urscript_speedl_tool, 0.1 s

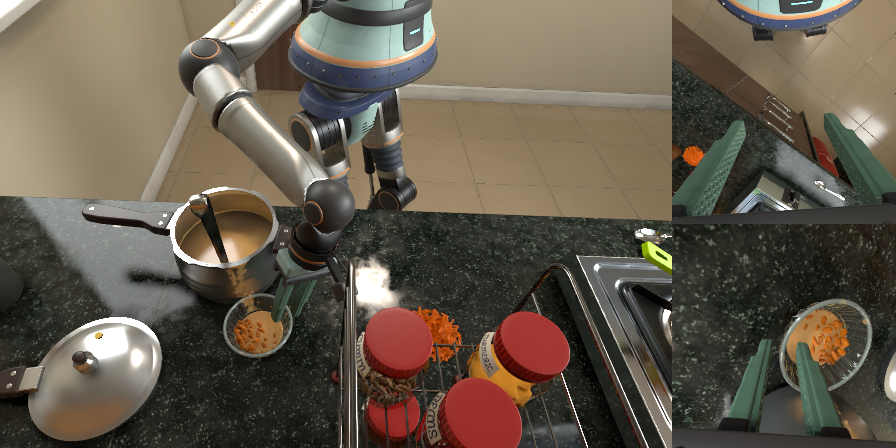R -58 588 311, -28 95 -16, -83 -32 -46, 24. L 260 221 780, 0 100 0, 72 0 70, 80. Camera 1480, 3 76 65, 100 -4 0

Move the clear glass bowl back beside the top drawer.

speedl(in_tool([0.000, 0.000, 0.000, 0.00, 0.00, 0.00]), a=5) # right
rq_move(178) # right
speedl(in_tool([0.000, 0.000, 0.000, 0.00, 0.00, 0.00]), a=5) # left
rq_move(0) # left
